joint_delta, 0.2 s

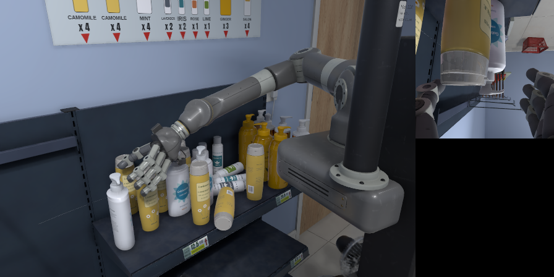R joints 28 85 72 116 -64 17 -131, 443 459 225, -11 85 -51, -99 -11 2, 139, tips 0 -83 177, 30 80 179, 0 79 179, -30 79 179. Torso joints 892. Base. Camera -368 568 601, 86 -38 -33, -41 -91 -3

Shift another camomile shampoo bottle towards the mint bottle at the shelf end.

R494478490506502480529485t500507499i500490499m500490499r500490499 B500500500
